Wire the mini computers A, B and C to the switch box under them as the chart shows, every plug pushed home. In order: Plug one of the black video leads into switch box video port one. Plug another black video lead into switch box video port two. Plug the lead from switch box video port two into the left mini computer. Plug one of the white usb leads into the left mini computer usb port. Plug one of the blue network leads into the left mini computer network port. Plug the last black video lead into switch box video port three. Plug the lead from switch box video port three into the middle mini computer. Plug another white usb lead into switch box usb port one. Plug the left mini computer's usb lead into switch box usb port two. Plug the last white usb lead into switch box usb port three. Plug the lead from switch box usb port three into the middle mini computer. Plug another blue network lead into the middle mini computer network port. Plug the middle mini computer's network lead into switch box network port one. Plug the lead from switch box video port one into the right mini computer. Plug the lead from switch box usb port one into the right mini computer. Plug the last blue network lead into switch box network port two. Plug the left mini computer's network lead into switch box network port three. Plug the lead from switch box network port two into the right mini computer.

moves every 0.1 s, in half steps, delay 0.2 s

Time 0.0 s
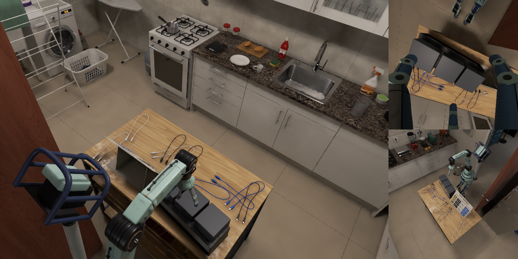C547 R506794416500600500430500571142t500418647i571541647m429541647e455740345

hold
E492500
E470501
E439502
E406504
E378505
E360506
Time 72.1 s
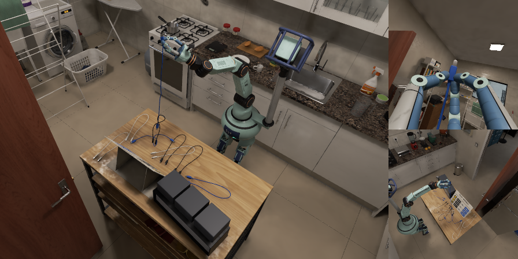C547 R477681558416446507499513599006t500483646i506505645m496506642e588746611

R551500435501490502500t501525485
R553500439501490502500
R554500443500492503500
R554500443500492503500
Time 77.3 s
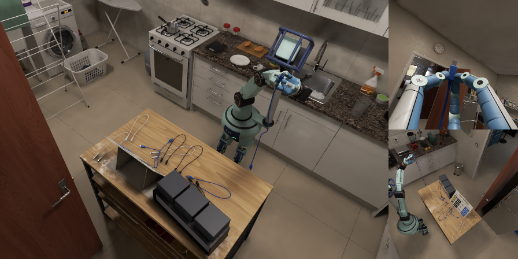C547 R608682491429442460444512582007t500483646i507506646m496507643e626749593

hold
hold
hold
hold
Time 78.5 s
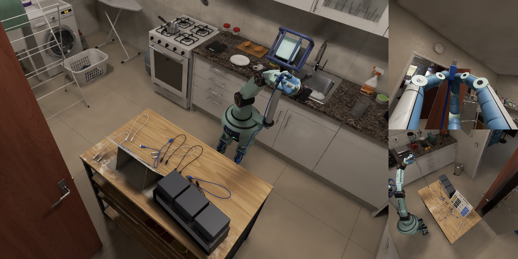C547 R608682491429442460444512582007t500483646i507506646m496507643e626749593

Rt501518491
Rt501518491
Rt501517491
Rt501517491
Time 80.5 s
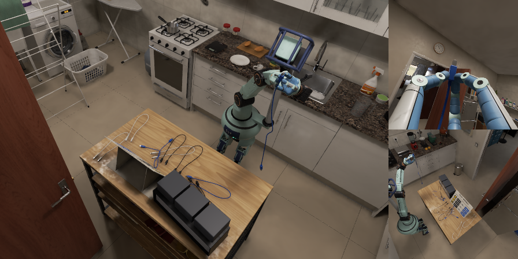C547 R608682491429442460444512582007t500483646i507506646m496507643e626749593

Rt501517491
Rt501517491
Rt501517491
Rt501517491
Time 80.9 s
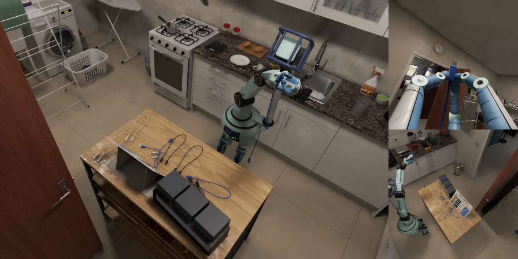C547 R608682491429442460444512582007t500483646i507506646m496507643e626749593

Rt501517491
Rt501517491
Rt501517491
Rt501517491
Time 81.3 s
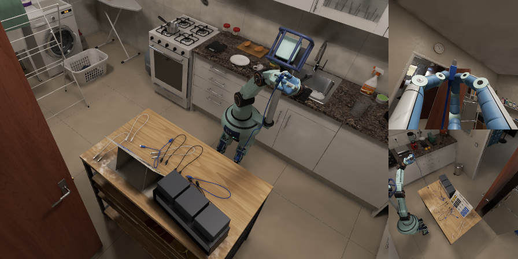C547 R608682491429442460444512582007t500483646i507506646m496507643e626749593

Rt501517491
Rt501517491
Rt501517491
Rt501517491i482489488
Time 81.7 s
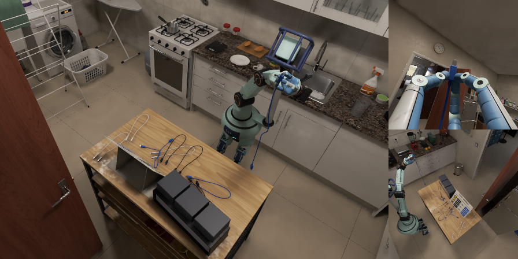C547 R608682491429442460444512582007t500483646i507506646m496507643e626749593

Rt501517491
Rt501517491
Rt501517491i482489487
hold
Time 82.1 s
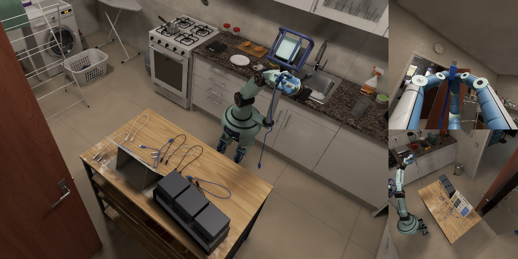C547 R608682491429442460444512582007t500483646i507506646m496507643e626749593

hold
hold
hold
Rt501517491m514490489
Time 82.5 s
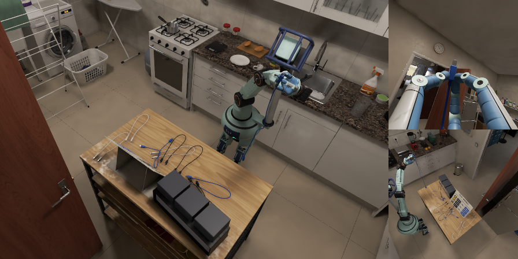C547 R608682491429442460444512582007t500483646i507506646m496507643e626749593

Rt501517491
Rt501517491
Rt501517491
Rt501517491
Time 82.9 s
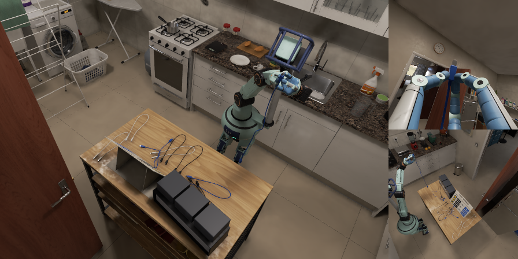C547 R608682491429442460444512582007t500483646i507506646m496507643e626749593

Rt501517491
Rt501517491
Rt501517491
Rt501517491
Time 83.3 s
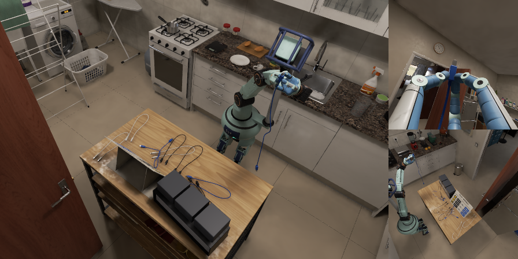C547 R608682491429442460444512582007t500483646i507506646m496507643e626749593

Rt501517491
Rt501517491
Rt501517491
Rt501517491
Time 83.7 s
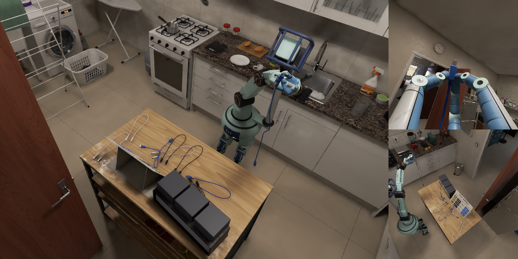C547 R608682491429442460444512582007t500483646i507506646m496507643e626749593

Rt501517491
Rt501517491
Rt501517491
Rt501517491
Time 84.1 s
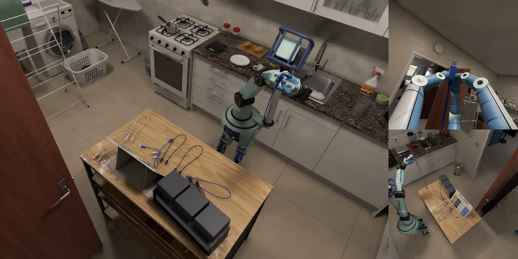C547 R608682491429442460444512582007t500483646i507506646m496507643e626749593

Rt501517491
Rt501517491
Rt501517492
Rt501517492
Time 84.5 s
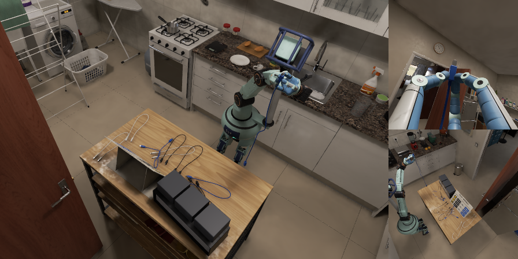C547 R608682491429442460444512582007t500483646i507506646m496507643e626749593

Rt501517492
Rt501517491
Rt501517490m512488490
R497500500t501517491m512488491
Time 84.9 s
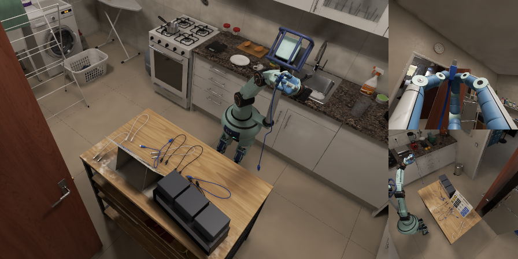C547 R608682491429442460444512582007t500484647i507506646m496507643e626749593

R493506504502502499500t501517491
R485512510506502498500t501517491
R476516515508504494500t501517491
R468518518510506490500t501518490i481488486m514487489
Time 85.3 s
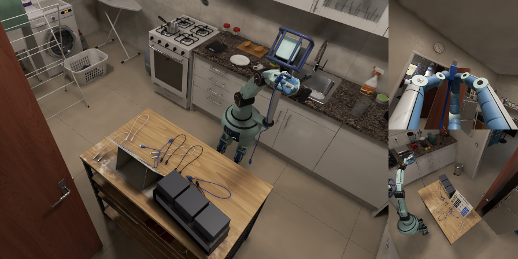C547 R607683492428443460445511583007t500484646i507506646m496507643e625749594

R464522516510508487500t501517491i482489487m512488490
R464522516510508487500t501519489i480487485m515487488
R460526520510510487500t501522488i477486482m517485486
R453532525513512484500t501524486i475484479m520484483
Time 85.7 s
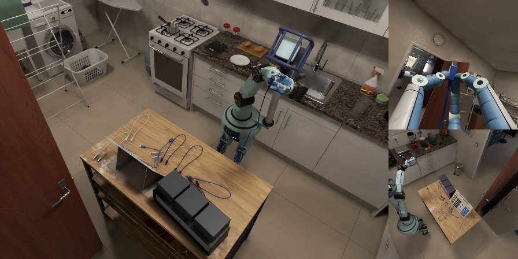C547 R600687495422451460450509586007t500484646i506506646m496507643e623746598

R444536530515514480500t501521488i477486482m517486486
R438540532515516477500t501523486i475484479m520484483
R436542532515516475500t501523486
R436542532514518473500t501523486
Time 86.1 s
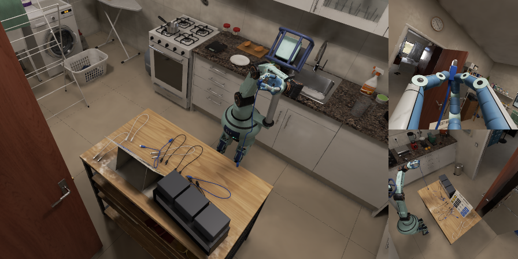C547 R589695501414465464459506591006t500484646i506506646m496507643e620744603

R437542533511518473500t501523486
R438542532511518473500t501523486
R437540531511518473500t501523487
R437540531510520474500t501523487m520485483
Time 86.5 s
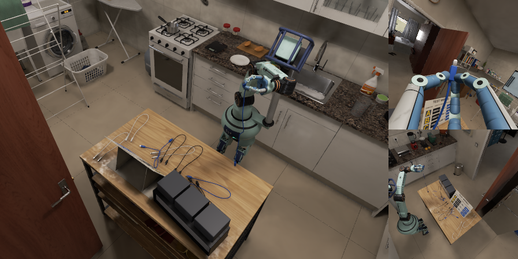C547 R574705509405486473472504596006t500484646i506506646m496507643e617743606

R439540529510520474500t501523487
R442538527508518475500t501523486
R448534525506516479500t501523486
R453530525506514482500t501523486
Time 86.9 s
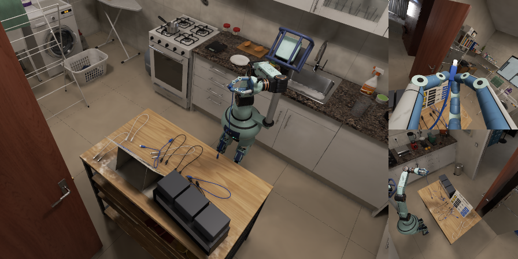C547 R560715516401506487487500599006t500484646i506506646m496508643e614743605

R460526520505512483500t501523486
R466524518506512485500t501523486
R470520514504510486500t501521488i476485481m518486485
R473516512502508490500t501516492i482488487m512489491
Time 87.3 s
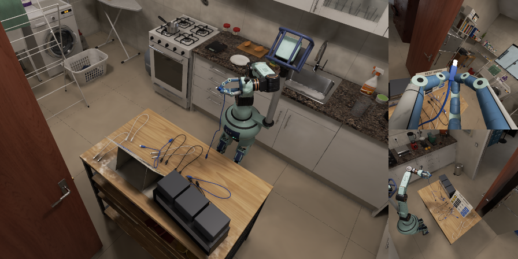C547 R551721521402520497497497600006t500484646i506506646m496508643e612744603

R479514512502508493500t501516492
R485512510503506495500t501516492
R491506505t501517491
Rt501517491
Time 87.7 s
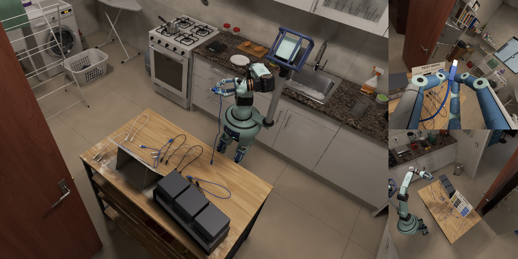C547 R545725524404526504502494600007t500484646i506506646m496507643e610745600

hold
hold
hold
hold
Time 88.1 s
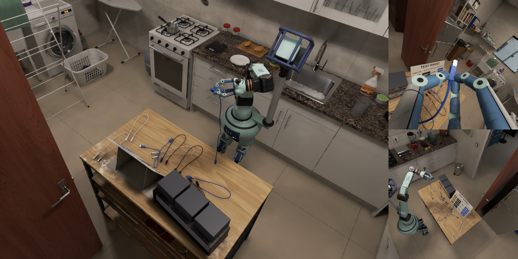C547 R545726524404527505503494600007t500484646i506506646m496507643e609745600

hold
Rt501517491i482488486m513490490
hold
hold
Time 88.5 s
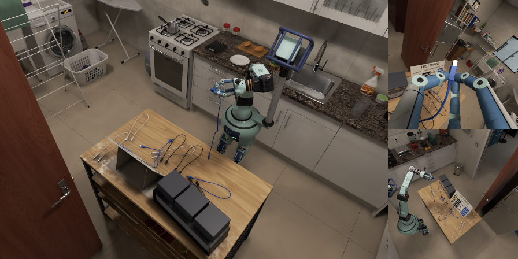C547 R545726524404527505503494600007t500484646i506506646m496507643e609745600

hold
hold
hold
hold
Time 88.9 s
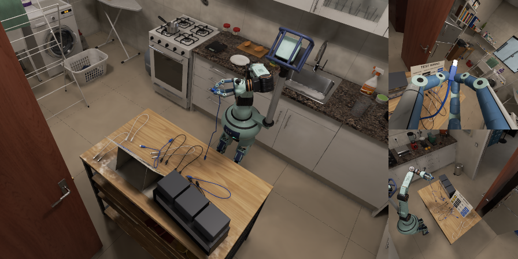C547 R545726524404527505503494600007t500484646i506506646m496507643e609745600

hold
hold
Rt501517491m513491491
hold
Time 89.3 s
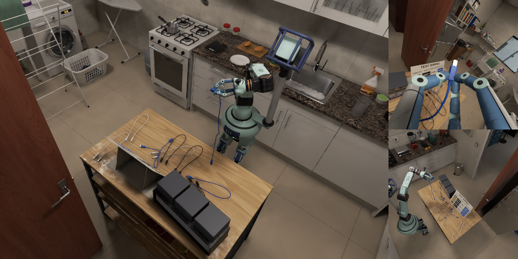C547 R545726524404527505503494600007t500484646i506506646m496507643e609745600

Rt501517491i482488487m512488490
hold
Rt501517491i483488487
Rt501517491
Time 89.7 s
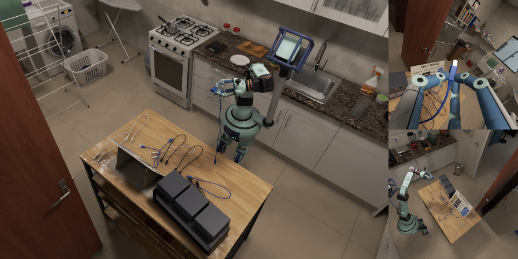C547 R545726524404527505503494600007t500484646i506506646m496507643e609745600

Rt501517491
Rt501517491
Rt501517491
Rt501517491
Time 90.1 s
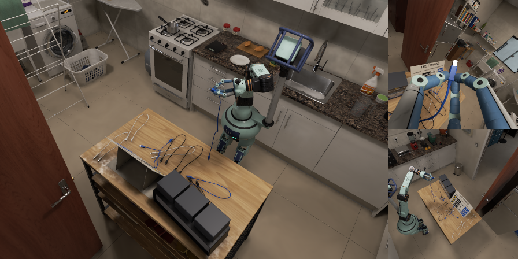C547 R545726524404527505503494600007t500483646i506506646m496507643e609745600

Rt501517491m512489491
Rt501517491
Rt501517491
Rt501517491
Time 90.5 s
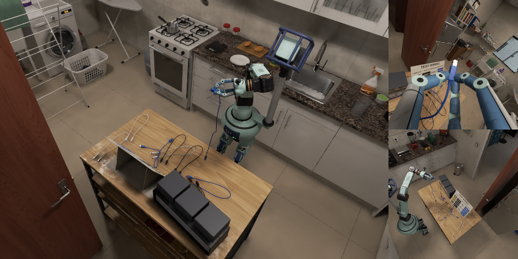C547 R545726524404527505503494600007t500483646i506506646m496507643e609745600

Rt501517491
Rt501517491
Rt501517491
Rt501517491
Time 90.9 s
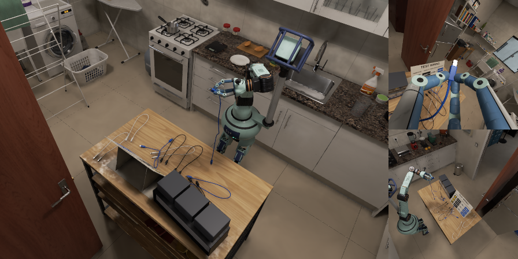C547 R545726524404527505503494600007t500483646i506506646m496507643e609745600

Rt501517491
Rt501517491
Rt501517491
Rt501517491
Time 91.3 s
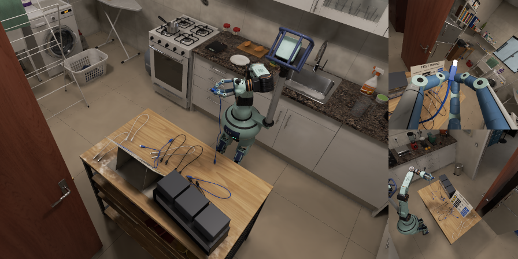C547 R545726524404527505503494600007t500483646i506506646m496507643e609745600

Rt501517491
Rt501517491
Rt501517491m512490491
Rt501517491i482488486
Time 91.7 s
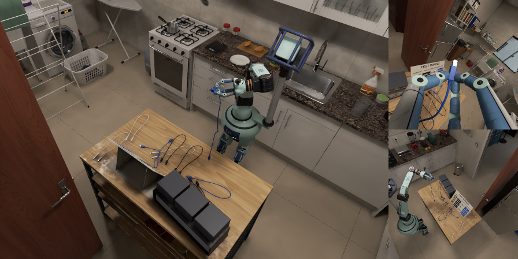C547 R545726524404527505503494600007t500483646i506506646m496507643e609745600

Rt501517491
hold
hold
hold
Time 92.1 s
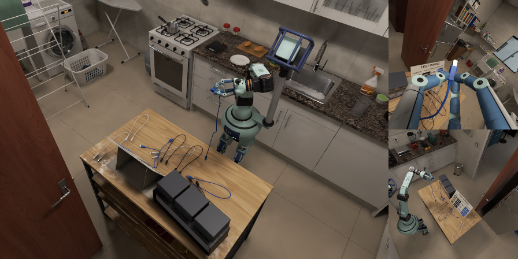C547 R545726524404527505503494600007t500483646i506506646m496507643e609745600

hold
hold
hold
hold
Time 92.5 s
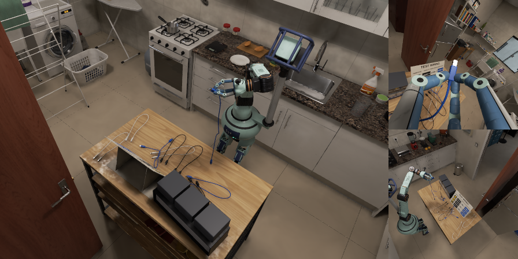C547 R545726524404527505503494600007t500483646i506506646m496507643e609745600

hold
hold
hold
hold
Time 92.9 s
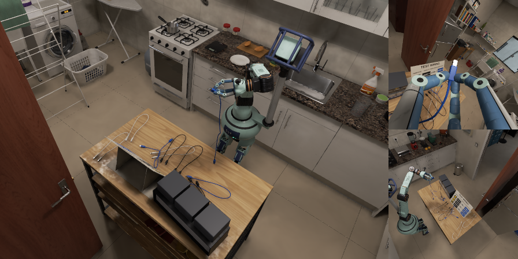C547 R545726524404527505503494600007t500483646i506506646m496507643e609745600

hold
hold
hold
hold
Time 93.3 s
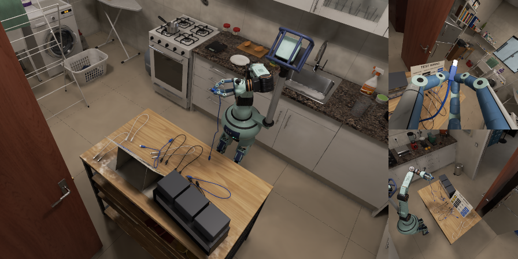C547 R545726524404527505503494600007t500483646i506506646m496507643e609745600

hold
hold
Rt501517491i482487486m512491492
hold
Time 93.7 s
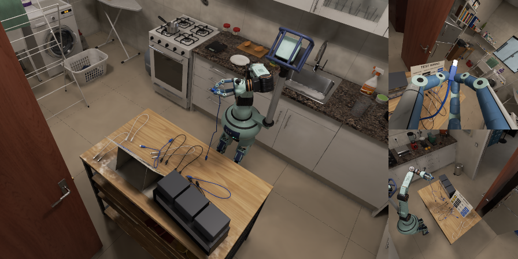C547 R545726524404527505503494600007t500483646i506506646m496507643e609745600

hold
hold
hold
hold
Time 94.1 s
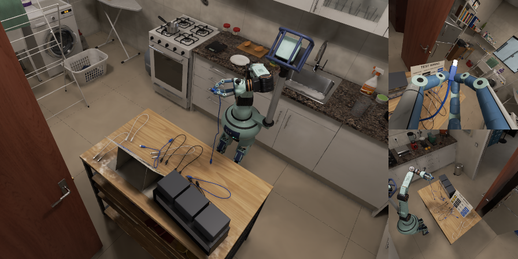C547 R545726524404527505503494600007t500484646i506506646m496507643e609745600

hold
hold
hold
hold
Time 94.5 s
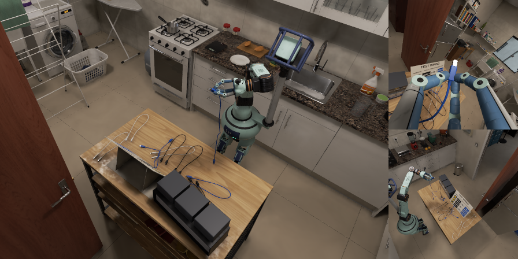C547 R545726524404527505503494600007t500484646i506506646m496507643e609745600

hold
hold
hold
hold
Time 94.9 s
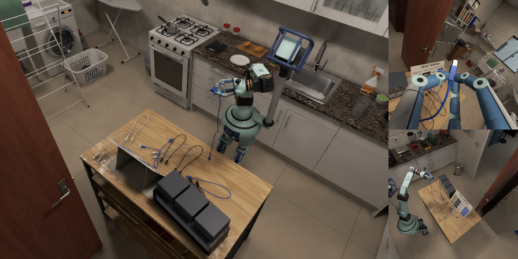C547 R545726524404527505503494600007t500484646i506506646m496507643e609745600

hold
hold
hold
hold
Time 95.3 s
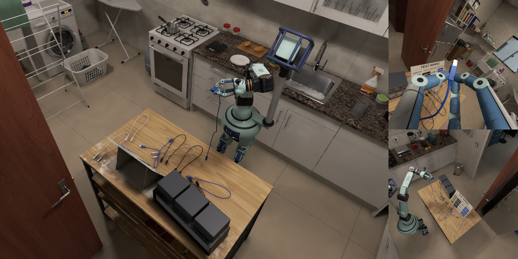C547 R545726524404527505503494600007t500484646i506506646m496507643e609745600

hold
hold
Rt501517491i482486485m512492492
hold
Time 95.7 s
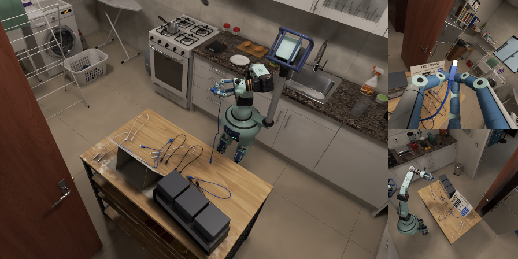C547 R545726524404527505503494600007t500484646i506506646m496507643e609745600

hold
Rt501518490i483487486m513488490
Rt501518490
Rt501518491m512488491
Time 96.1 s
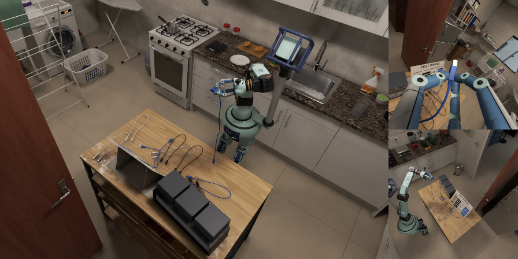C547 R545726524404527505503494600007t500484646i506506646m496507643e609745600

Rt501518491
Rt501518491
Rt501518491
Rt501518491i483487487
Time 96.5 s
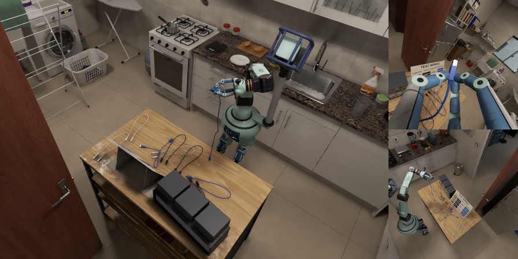C547 R545726524404527505503494600007t500483647i506506646m496507643e609745600

Rt501518491m512489491
Rt501518490
Rt501518490
Rt501518490
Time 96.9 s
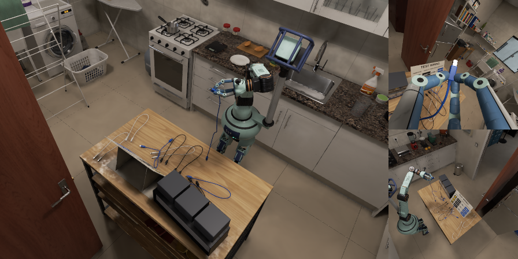C547 R545726524404527505503494600007t500483647i506506646m496507643e609745600

Rt501518491
Rt501518491
R494500502t501518490
R482500510498500501500t501518490
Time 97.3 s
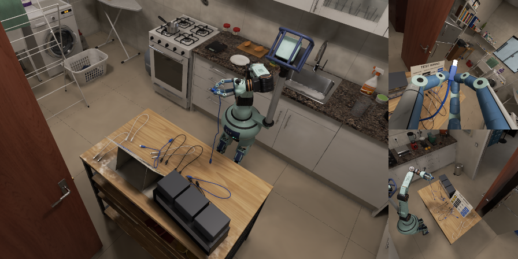C547 R545726524404527505503494600007t500483647i506506646m496507643e609745600

R470500520500498503500t501518490
R462500526501498504500t501518490
R460500527499498506500t501518490
R460500527499498506500t501518490
